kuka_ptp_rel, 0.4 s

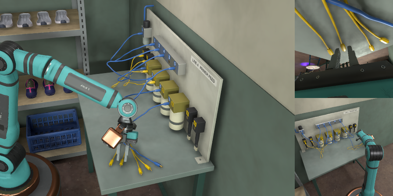R joints 31 7 106 -31 69 102, 560 -422 26, -25 -41 -87, 86 -51 0, 22. Camera 278 -1407 983, 31 79 -53, 93 -35 2

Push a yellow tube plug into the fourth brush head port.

PTP_REL {A1 0.01, A2 0.10, A3 0.25, A4 -0.07, A5 -0.31, A6 0.19}
